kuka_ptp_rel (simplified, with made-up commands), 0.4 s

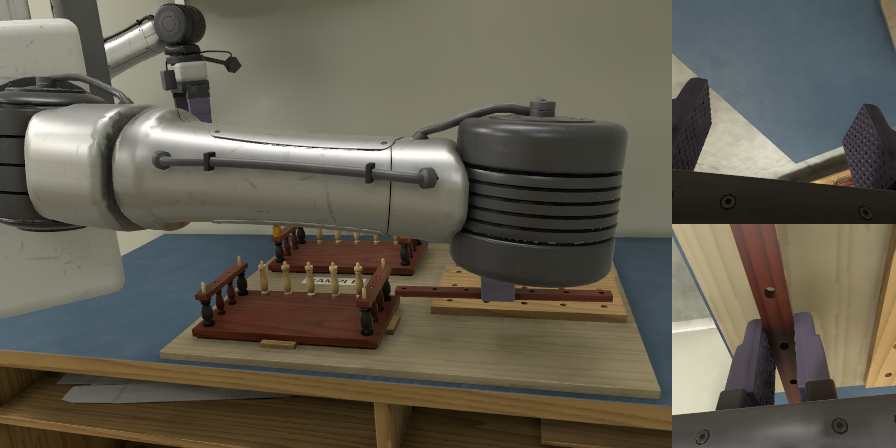R joints 82 50 -89 108 84 -87 -79, 502 -245 93, 0 0 -100, 68 73 0, 17. L joints 153 85 -127 129 110 -106 46, 321 404 292, 0 0 -100, 0 -100 0, 94. Torso joints 262. Base. Camera 24 -777 379, 43 86 -26, 88 -46 -8

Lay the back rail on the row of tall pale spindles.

R: PTP_REL {A1 1.57, A2 -8.24, A3 0.00, A4 6.30, A5 0.65, A6 -2.20, A7 15.00}
R: GRIP(0.0)
